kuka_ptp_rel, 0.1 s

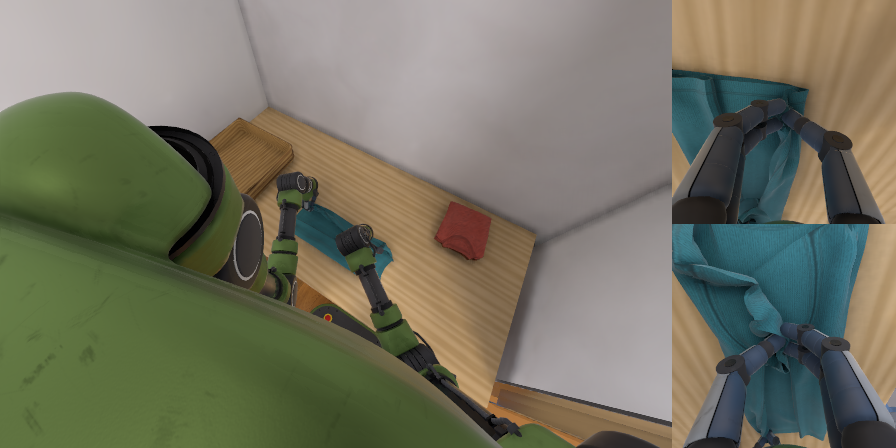R joints -56 6 93 -33 -77 -122, 387 133 40, 0 0 -100, -100 1 0, 0, tips 0 -7 146, 12 5 146, -12 4 146. L joints 31 -4 103 22 -65 145, 455 406 29, 0 0 -100, 100 -1 0, 0, tips 0 6 145, 12 -7 145, -12 -8 146. Torso joints 670. Base. Camera 85 36 855, 38 25 -89, 55 -84 0

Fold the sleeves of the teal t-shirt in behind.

R: PTP_REL {A1 -0.04, A2 -0.05, A3 -0.01, A4 -0.02, A5 0.03, A6 0.07}
L: PTP_REL {A1 0.02, A2 -0.01, A3 -0.06, A4 0.03, A5 0.06, A6 -0.05}
L: GRIP(0.3)
